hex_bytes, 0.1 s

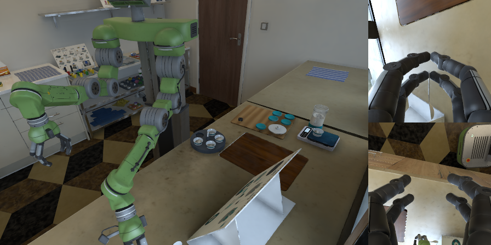R -514 523 621, 0 100 0, 53 0 85, 57, tips 18 -37 146, 18 36 147, -18 36 147, -18 -36 147. L -155 695 303, 29 75 -60, -44 66 61, 0, tips 18 7 146, 18 -6 145, -18 -7 146, -18 7 146. Base. Camera 759, -2 54 84, 100 5 0

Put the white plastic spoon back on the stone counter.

8008008008008008008C980080080080080080080080080080080080080B80A7FF7F081F80AFFF800800800800800800800800800800800800800800800
